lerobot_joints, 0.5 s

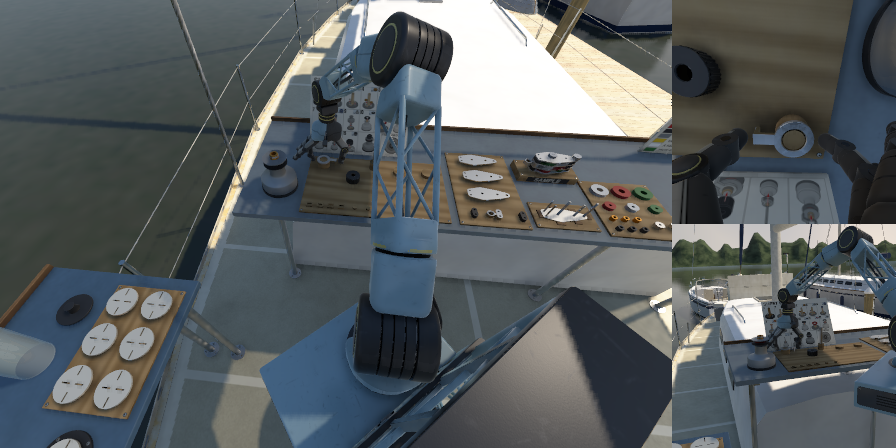R joints 41 50 28 83 -25 53 -58, 775 -315 41, 3 2 -100, 64 77 3, 93, tips 0 -60 176, 30 124 157, 0 56 178, -30 121 160. Torso joints 484. Base. Camera 2 161 770, 50 -34 -79, -56 -83 0
{"j1.pos": 41.4, "j2.pos": 49.9, "j3.pos": 27.6, "j4.pos": 82.6, "j5.pos": -24.6, "j6.pos": 52.5, "j7.pos": -57.8, "grip.pos": 61, "thumb_x.pos": 0.0, "thumb_y.pos": -60.2, "thumb_z.pos": 175.9, "index_x.pos": 30.3, "index_y.pos": 124.5, "index_z.pos": 157.0, "middle_x.pos": 0.0, "middle_y.pos": 56.2, "middle_z.pos": 178.3, "ring_x.pos": -30.3, "ring_y.pos": 121.0, "ring_z.pos": 160.3, "t1.pos": 484.4, "forward.pos": 0.0, "left.pos": 0.0, "turn_left.pos": 0.0}

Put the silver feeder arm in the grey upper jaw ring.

{"j1.pos": 41.5, "j2.pos": 49.9, "j3.pos": 27.6, "j4.pos": 82.7, "j5.pos": -24.6, "j6.pos": 52.5, "j7.pos": -57.8, "grip.pos": 54, "thumb_x.pos": 0.0, "thumb_y.pos": -56.0, "thumb_z.pos": 175.9, "index_x.pos": 30.3, "index_y.pos": 125.5, "index_z.pos": 157.0, "middle_x.pos": 0.0, "middle_y.pos": 49.5, "middle_z.pos": 178.3, "ring_x.pos": -30.3, "ring_y.pos": 125.0, "ring_z.pos": 157.3, "t1.pos": 484.4, "forward.pos": 0.1, "left.pos": 0.0, "turn_left.pos": 0.0}
